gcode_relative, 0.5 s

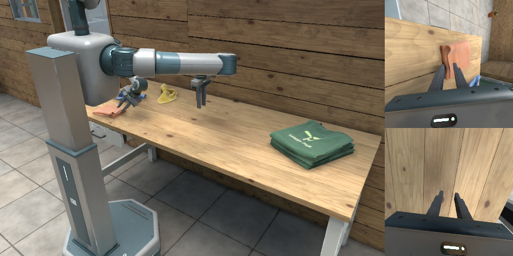R 581 -262 927, 0 0 -100, -100 0 0, 36. L 394 236 854, -9 69 -72, -9 71 70, 28. Base. Camera -758 -1207 1648, 70 53 -47, 59 -81 -3

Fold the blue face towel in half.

T2 G91 G1 X5.8 Y-2.1 Z25.9 A-16.7 B-1.9 C0.4 S32.1
